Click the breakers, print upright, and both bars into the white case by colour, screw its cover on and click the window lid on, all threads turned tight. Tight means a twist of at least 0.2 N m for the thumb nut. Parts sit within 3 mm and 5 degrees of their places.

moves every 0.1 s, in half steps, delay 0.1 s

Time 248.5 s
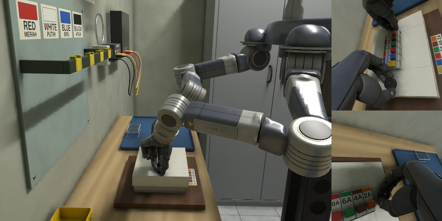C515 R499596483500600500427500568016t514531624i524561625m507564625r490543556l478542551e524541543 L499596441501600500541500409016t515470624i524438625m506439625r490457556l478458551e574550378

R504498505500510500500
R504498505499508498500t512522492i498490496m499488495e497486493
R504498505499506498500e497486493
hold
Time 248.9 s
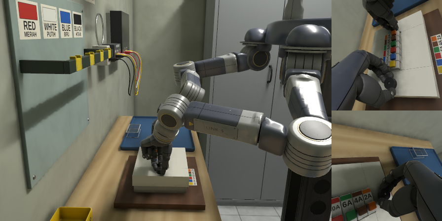C515 R499596483500600500431500572016t514531624i524561625m507564625r490543556l478542551e523538541 L499596441500600500541500409016t515470624i524438625m506439625r490457556l478458551e574551378

hold
R504498505500494500500t507512497i499495499m499494498
R504498505500486500500t500499500i499500500m500499500
R504498505500476500500t500498500i500501500m500502500
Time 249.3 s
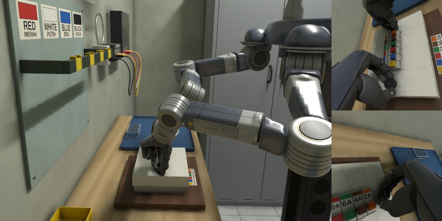C515 R499596483500600500428500570017t514531624i525561625m506564625r490543556l478542551e523537541 L499596441501600500541500409016t515470624i524438625m506439625r490457556l478458551e574550378

R503500503502466499500t500498500i500503500m500503500
R503500503500450500500t500497500i500503500m500504500e495484539
R503498503500438500500t500495500i500506500m500505500r500499502l500499501
R503498503500430500500t501495500i499505500m500502500r501497503l500499503e498478562
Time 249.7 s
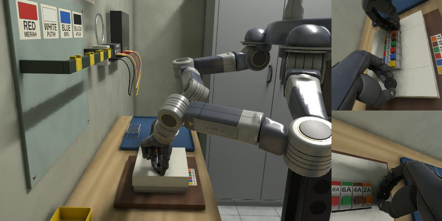C515 R500596484500600500410500544024t514527625i525565626m506568625r490543556l478542551e522535548 L499596441500600500541500409016t515470624i524438625m506439625r490457556l478458551e574551378

R503500501500424500500t501497500m500501500r500498506l500499503
R503498501500422500500r500499504l501498505e507476576
R503498503497424499500r500500503l500500503
R503498503497428499500t500501500r500500502l500500503e516484572
